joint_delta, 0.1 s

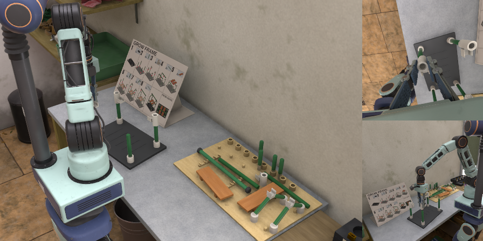R joints -69 22 -5 105 2 53 -35, 231 420 1054, 1 -1 -100, 99 15 1, 25. Torso joints 425. Base. Camera -367 -1116 2012, 47 68 -56, 82 -57 -1

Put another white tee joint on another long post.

R500503502505502489501475 B500500500
